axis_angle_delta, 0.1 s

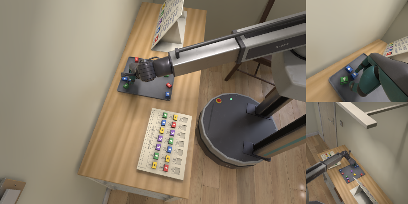R 777 262 67, 27 14 -95, 44 -90 0, 13, tips 15 25 122, 15 70 123, 6 36 87, -8 32 79, -18 32 70. Base. Camera 496 779 855, 14 -47 -87, -95 -31 1

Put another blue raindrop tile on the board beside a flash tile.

position: 2.8 -1.6 -1.2; rotation: 0.04 -0.22 -0.97 9.2; thumb: 0.0 0.0 0.0; index: 0.0 0.1 0.0; middle: 0.0 0.0 0.0; ring: 0.0 0.0 0.0; little: 0.0 0.1 0.1
